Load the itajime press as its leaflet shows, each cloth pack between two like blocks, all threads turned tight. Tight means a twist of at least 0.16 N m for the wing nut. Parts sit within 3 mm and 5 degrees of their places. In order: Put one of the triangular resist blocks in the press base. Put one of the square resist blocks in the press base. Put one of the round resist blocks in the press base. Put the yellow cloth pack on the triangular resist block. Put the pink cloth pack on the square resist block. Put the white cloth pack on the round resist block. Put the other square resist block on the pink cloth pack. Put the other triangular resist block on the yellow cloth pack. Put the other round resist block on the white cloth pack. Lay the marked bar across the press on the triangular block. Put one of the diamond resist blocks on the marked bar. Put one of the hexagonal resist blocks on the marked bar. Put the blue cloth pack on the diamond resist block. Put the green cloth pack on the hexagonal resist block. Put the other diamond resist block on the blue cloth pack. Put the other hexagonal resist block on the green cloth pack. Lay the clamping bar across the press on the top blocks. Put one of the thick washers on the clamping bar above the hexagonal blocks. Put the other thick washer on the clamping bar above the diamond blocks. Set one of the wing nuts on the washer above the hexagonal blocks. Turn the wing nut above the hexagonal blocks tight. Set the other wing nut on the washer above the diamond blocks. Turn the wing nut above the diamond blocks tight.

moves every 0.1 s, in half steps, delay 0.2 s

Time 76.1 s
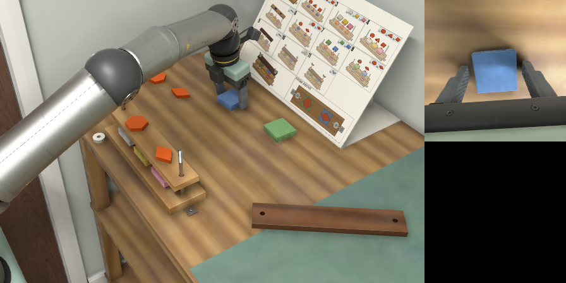C540 R513708535513598511566500425072e457636452

R500500500500500500490
R500496500500500500490
R498484499500500500490
R497470495
R491456481
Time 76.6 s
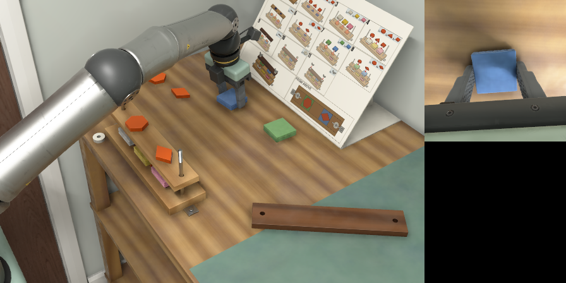C540 R513708535513599511566500425055e457636452

R481446464500502500500
R467446437500504500500
R457454414499504502500e478412413
R452462400499506502500e467412406
R447466397499506502500e453416411
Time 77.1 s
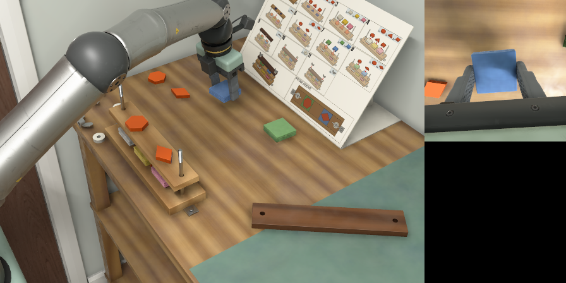C540 R507695524514598511565500424055e454623443

R445468396499506502500e441422418
R447468395499508502500e431428424
R447468397499508502500e423434430
R445470396499506502500e414440436
R445470396499506502500e401446445
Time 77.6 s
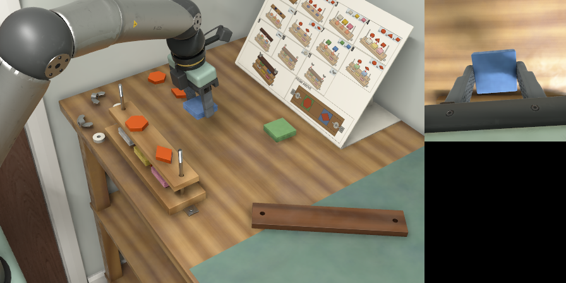C540 R492686495514598511559500420055e439600420

R447474397498506501500
R454488409498506501500
R463506428
R477524455500502500500
R488536476
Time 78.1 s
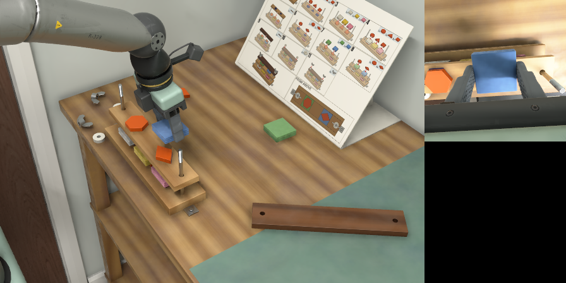C540 R478681469515598509555500416055e412586407

R496534491
R501522498
R500510500
hold
hold
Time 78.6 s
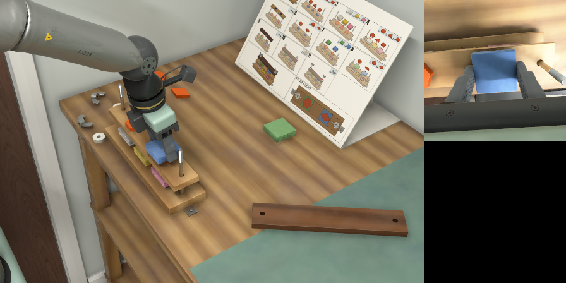C540 R476688464515598509554500416055e409585407

hold
R499500502500500500511
hold
R502500501
hold
R500492500
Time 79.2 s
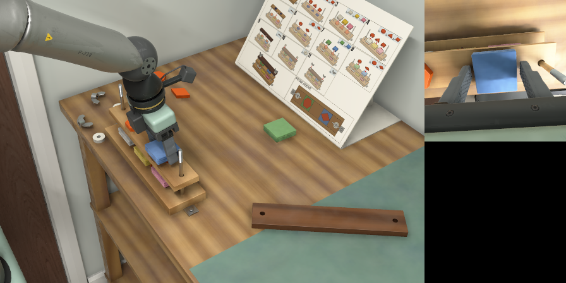C540 R476688464515598509554500416066e409585407

R500480500
R507468504
R521462514
R542472528
R567492543
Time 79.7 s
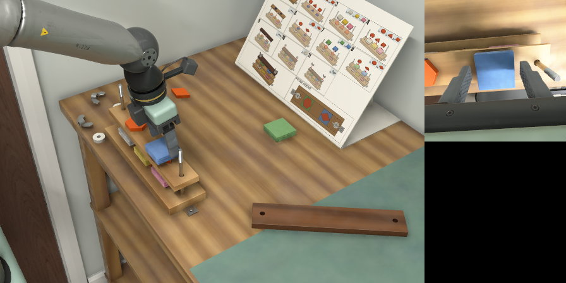C540 R477683465515598509554500416066e407584407

R587512554500502500506e617542504
R594522560
R597528563500502500500
R597528563500504500500
R598530561
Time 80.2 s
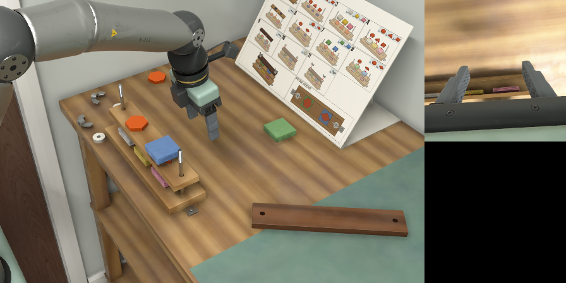C540 R498683478514599509553500415072e430593408

R597528563501502498500
R597530563501502498500
R597532563
R588536557502502499500e558598563
R573546546e545592557
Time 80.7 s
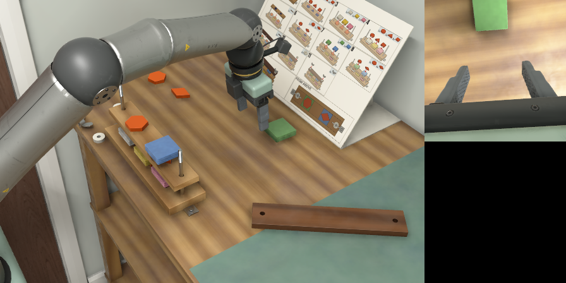C540 R525691495514599508551500414072e455614424

R549546532501502498500e527572545
R526538517
R511524507
hold
hold
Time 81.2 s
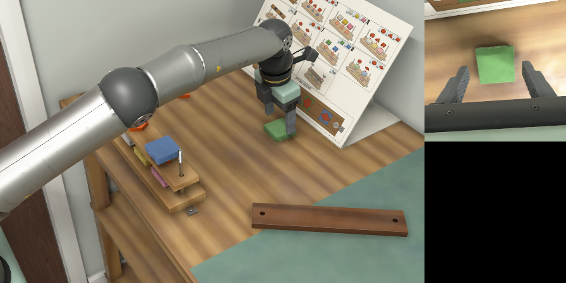C540 R539703504514599508550500413072e465636438

hold
hold
R501512498
R499524498
R500526500
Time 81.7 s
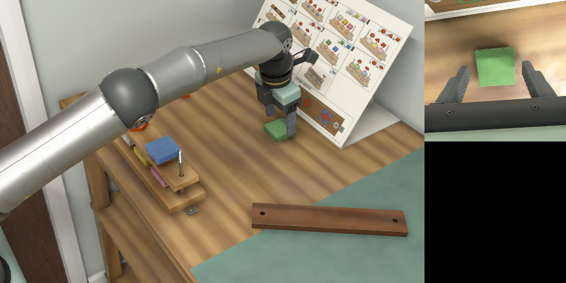C540 R540703505515599509550500413072e466636438

R500518500
R500512500
R500504500500500500460
R500500500500500500460
R500500500500500500460
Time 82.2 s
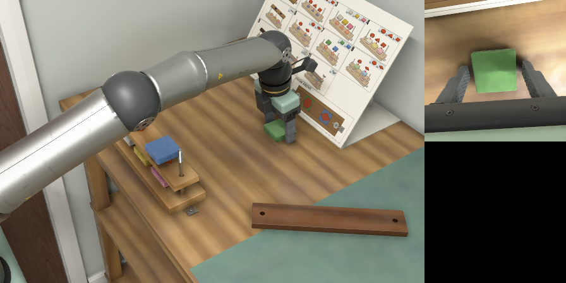C540 R540709504515599509550500413066e466637437

R500500500500500500490
R500498500500500500490
R500484500500500500490
R496470499
R478454496
R455446492
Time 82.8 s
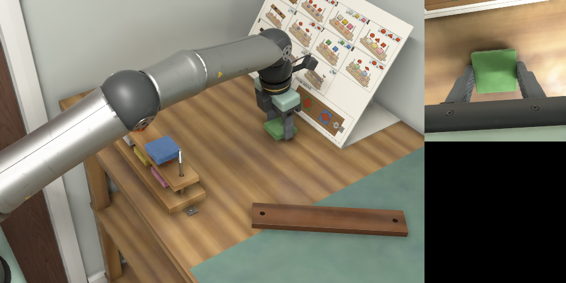C540 R539705504515599509550500413055e466636437

R425446486500498500500
R403454483e451410450
R390460477500498500500
R386466476
R382468477499498502500
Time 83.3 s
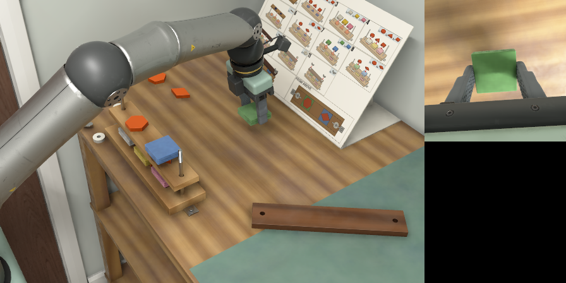C540 R521693501515598509551500414055e457619429

R383470479499496502500
R384470477
R382468477499498502500e418444468
R384468477499498502500
R388474478499498502500
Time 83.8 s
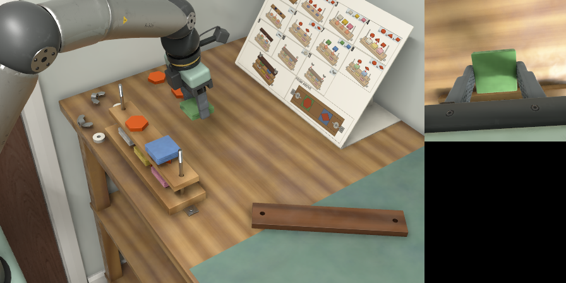C540 R489684495516598509553500415055e436597419

R397488483499498502500
R415504486
R447524490
R472538495
R492534500
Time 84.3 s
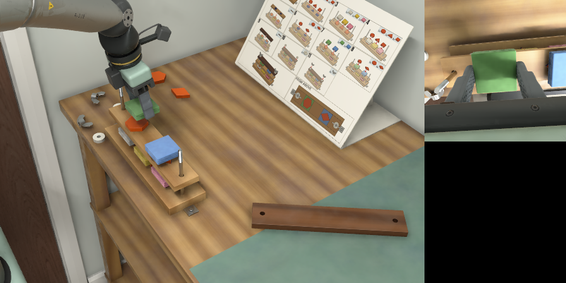C540 R462682490515598509554500416055e412586414

R498522501
R499510502
hold
hold
R501500498500498500511
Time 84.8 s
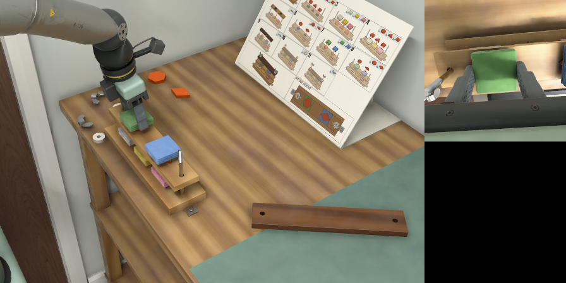C540 R460688490514598509554500416055e413587414

hold
R500498500
R499486502
R501472502500502500500
R508464517499504502500
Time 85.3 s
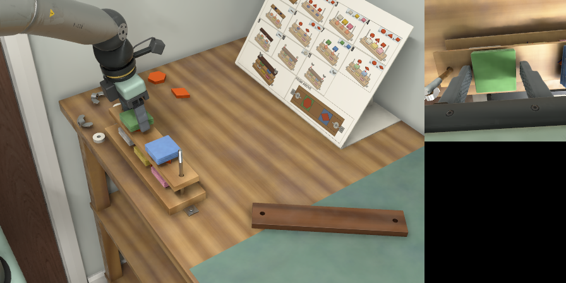C540 R460688489514599510555500416066e413586414

R515464537499508502500
R524482564497512503500
R533504587496518507482
R541522602495524509500
R540526606496528507500e588572590
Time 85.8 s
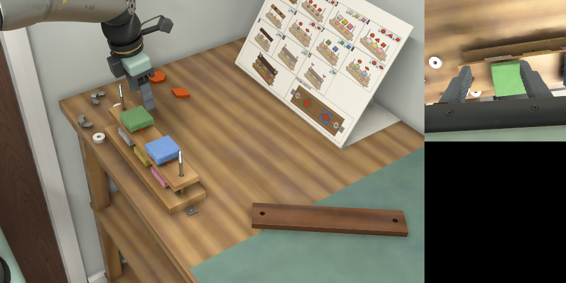C540 R464680500513599507548500412066e418589418

R539530610498530508500
R542532606497530510500
R538538599498526508500
R532546589500522506500
R524556566500518506500
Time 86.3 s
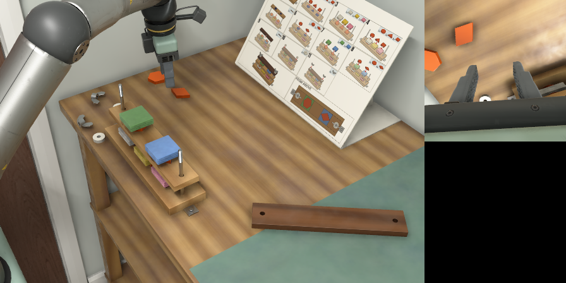C540 R475688529504600501523500403048e440609443

R517562544501514504500
R508552523501508502500
R502536509502504501500
R502518501
hold
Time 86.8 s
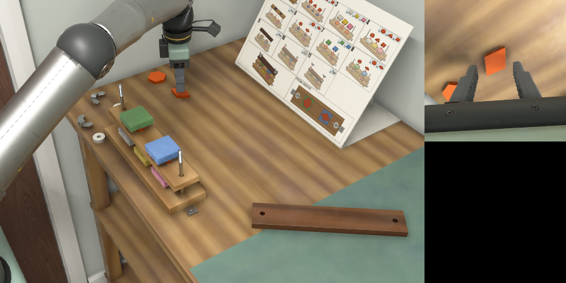C540 R480703542500600500510500400048e446628460

R500500500500500500500
hold
R500502500
R500512500
R500522500
R500524500
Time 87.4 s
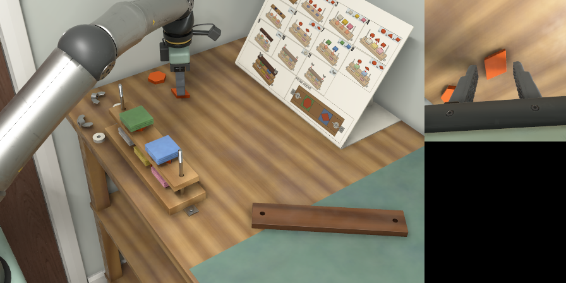C540 R480705542500600500509500400048e446629460

R500518500
R500510500
R500502500500500500460
R500500500500500500460
R500500500500500500460
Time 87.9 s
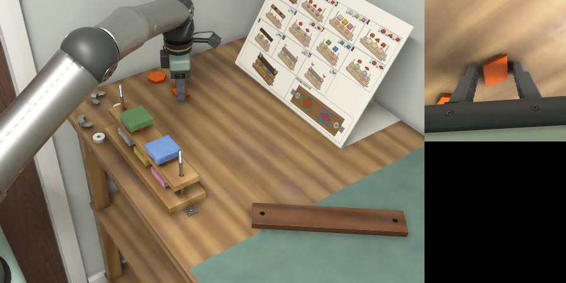C540 R480709542500600500509500400048e447630461

R500500500500500500490
R500498500500500500490
R500486500500500500490
R499470496500502500500e501490490
R497454479500504500500
R500442454500508500500
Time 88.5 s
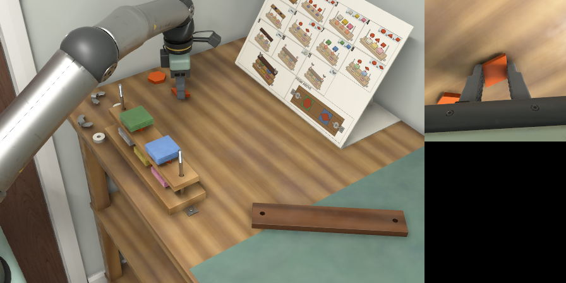C540 R480708542500600500509500400030e447630461

R497440427500512500500
R495450403500516500500
R494458391499520502500
R495460387499522502500
R495462387498522501500e462434416
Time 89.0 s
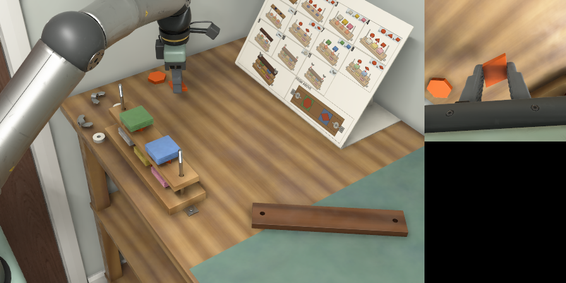C540 R479694527501600501500501400030e444614446

R494462384498524501500e456440418
R495464385499524502500
R494464384500522500500
R495464387498520499500
R494468389498520501500
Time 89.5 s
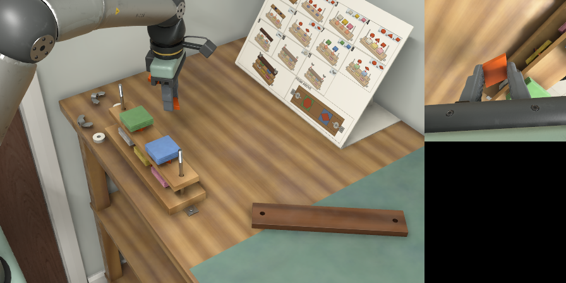C540 R478683495500600501478501402030e431596423

R495484401499516502500
R497502418499510502500
R499522448500506500500
R500536475500504500500
R500532492
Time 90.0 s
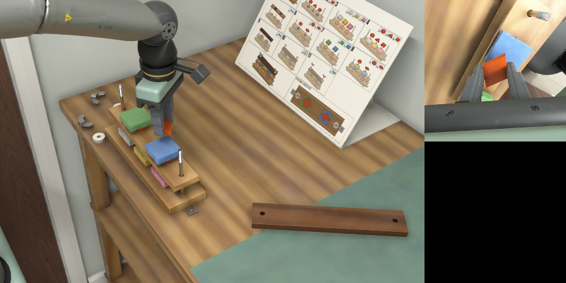C540 R476678467500600501463500407030e413586411

R501522498
R500510500
hold
R500500500
hold
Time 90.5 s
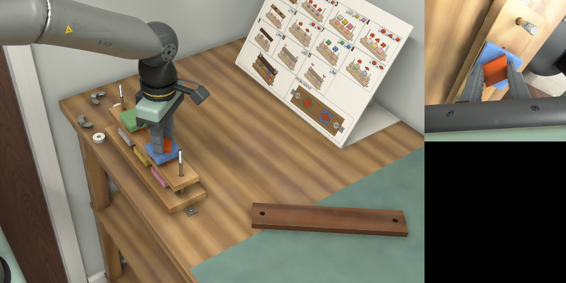C540 R476685464500600500461500408030e414587411

R500500500500500500511
hold
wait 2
R500498500
R500488500
R499476502
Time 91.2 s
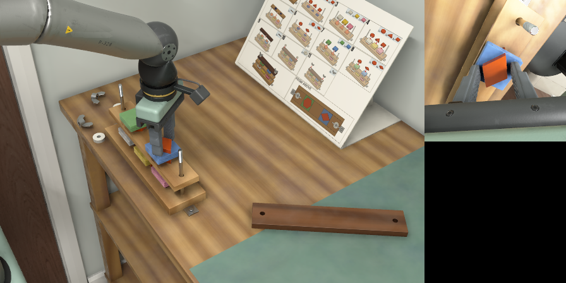C540 R476685464500600500461500408041e414587411

R498466516498494499500
R495462534499484498500
R492478560499474498500
R491498582499464498518
R490514601499454496500e557522528
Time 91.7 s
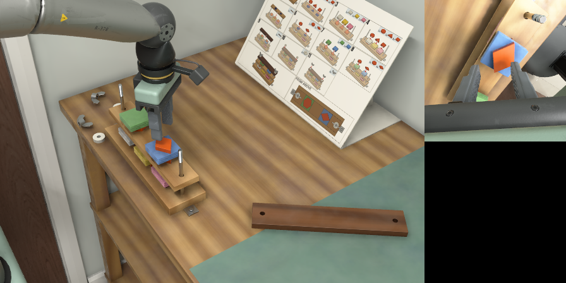C540 R475677469501600500469500405041e412586411

R488520608502446494500
R487526610502438494500
R487528612502432494500
R487526612502430492500
R487526612504428493500
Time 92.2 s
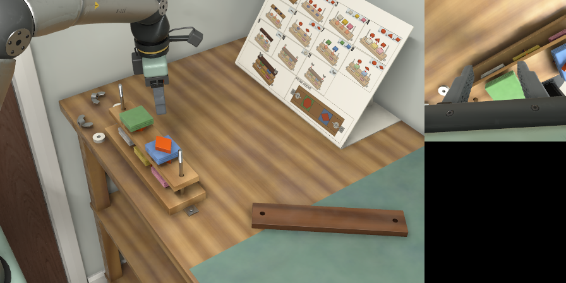C540 R472682498505600501519500402059e427593421

R485526612505428495500
R487526612505430495500e548558560
R487524612505432495500e543564563
R485526612507434496500
R485528612507440496500
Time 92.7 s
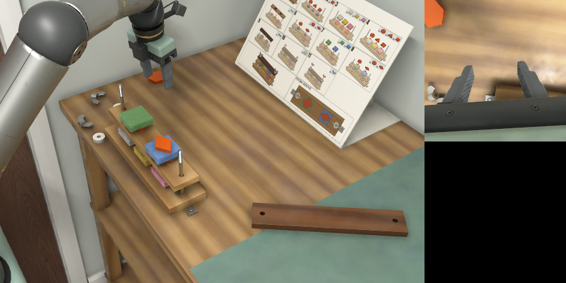C540 R468689529507599509577500436059e441606437

R486532606505446497500
R487540588504458499500
R491546566504470499500
R497540536504482499500
R498530514502490499500
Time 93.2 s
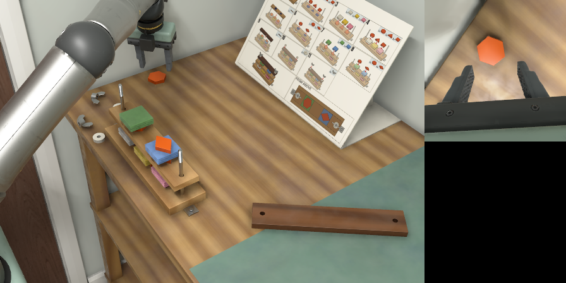C540 R464698557503599516598500480059e446626458

R501514502
hold
hold
hold
R501512498
R501524498
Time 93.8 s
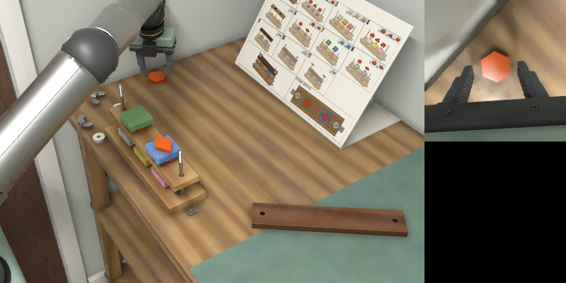C540 R464704560502599517599500487059e447631462

R502524501
R502518501
R500510500e507508498
R500504500500500500460
R500500500500500500460
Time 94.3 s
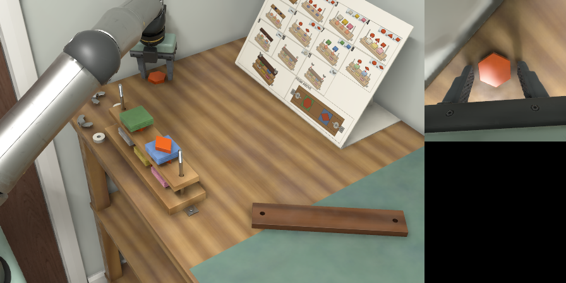C540 R464708560502599517599500487059e447633462

R498498499500500500460
R498500499500500500490
R500498500500500500490
R500486500500500500490
R501472496
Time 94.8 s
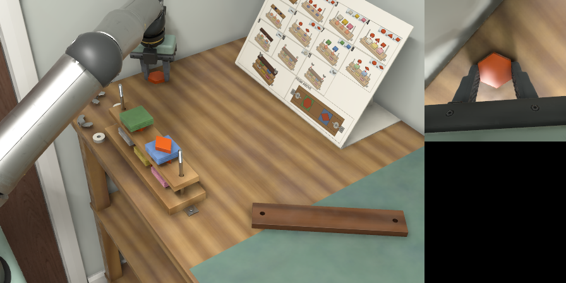C540 R464709560502599517599500487042e448633462

R507458483500502500500
R512450462500506500500
R520454433499508502500
R528464410499512502500
R532472397500514500500e510440407
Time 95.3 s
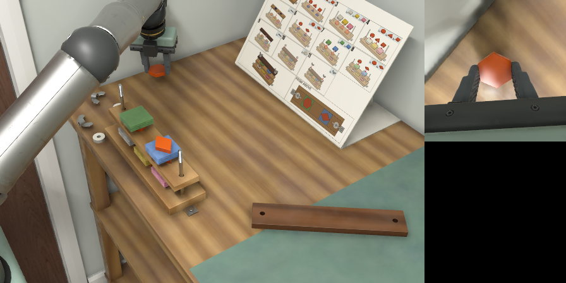C540 R465700556503598517599500485042e448628458

R527474391500514500500e503442404
R515472388499516502500e487438408
R502464391498516501500e470434409
R487458395498516501500e452434415
R473454398499516502500e437434419
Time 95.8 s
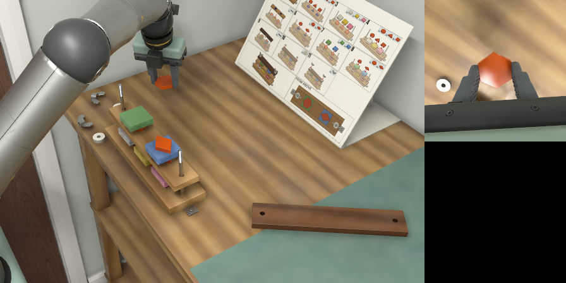C540 R472692528505598517596500472042e448610433

R462450401500516500500e420434421
R459452406498514499500
R461470419498510501500
R468492434499506502500
R480516459499504502500
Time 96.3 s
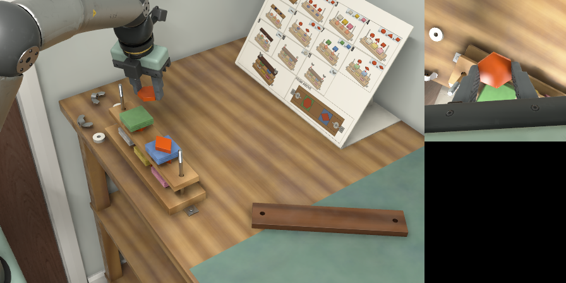C540 R465679500508598516591499458042e428592411

R489532480
R498530493
R499520498
R500510500
hold
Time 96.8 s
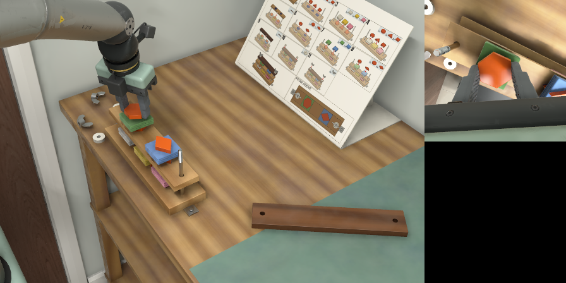C540 R460683489507599515589500455042e419588406

hold
hold
R500500500500500500511
hold
hold
hold
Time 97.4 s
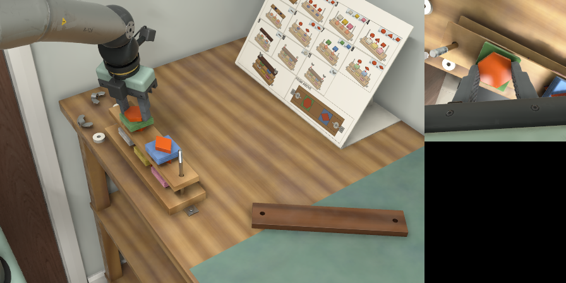C540 R460684489508599515589500455051e420588407

R500494500
R500480500
R507468496500504500500
R522462489500506500500
R545468477498512499500e506502487
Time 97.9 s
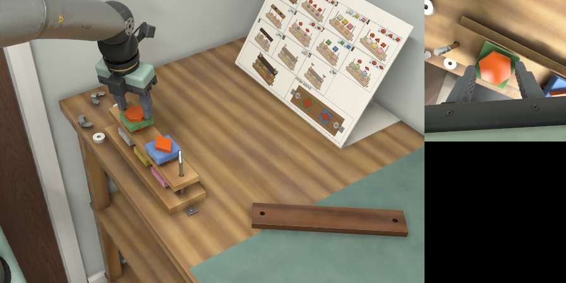C540 R460681489508599515589500455053e418588406

R570488463498518501500e527510484
R590506451497522503519e541514486
R597516447497528503500e549520488
R599522446495534503500e552524491
R599524446495536503500e553526494
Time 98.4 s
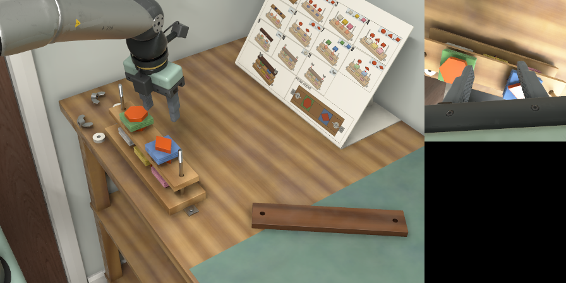C540 R477677480508599512581501441071e422589403

R599524446495538503500e555528494
R599524446495538503500e555532496
R599524446497540503500e555536496
R599522446497540503500
R600522444497540503500
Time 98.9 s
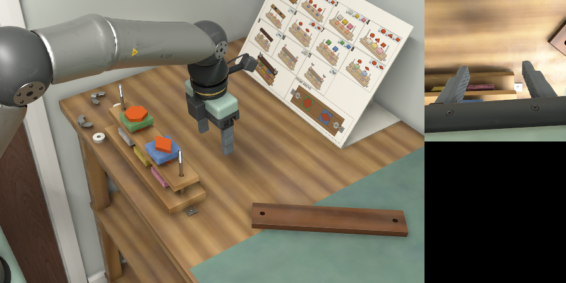C540 R505684465507600505555500416072e437597401

R597524445497540505500
R597524445498538506500
R599524448499536504500
R599524448499534504500e563570504
R596528449499530504500e564580507
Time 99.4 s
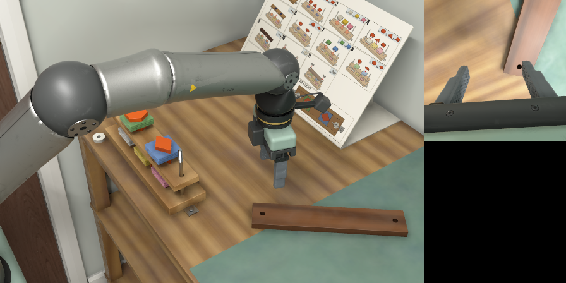C540 R532690449503600501520501402072e454610402

R588536451499526502500e557580511
R569542465500520500500
R547542477500514500500
R524536488500508500500
R507522496
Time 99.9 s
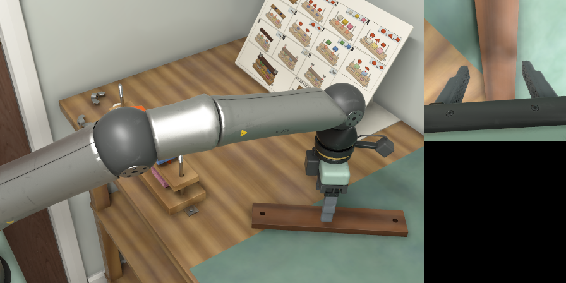C540 R555700437500600500495500400072e470631404

R502510501
R500502500
hold
hold
hold
